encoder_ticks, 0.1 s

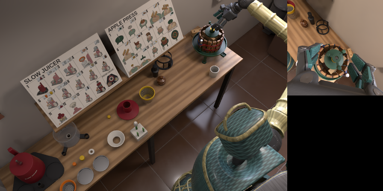R joints 116 72 77 87 -66 -72 -30, 806 -531 1075, 42 39 -82, 69 -73 0, 90. Torso joints 528. Base. Camera -47 446 2323, 45 -22 -87, -52 -85 -5
3371,2867,2928,3036,1298,1230,1712,90,528,0,0,2048

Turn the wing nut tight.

3362,2824,2931,2971,1339,1136,1566,90,528,0,0,2048
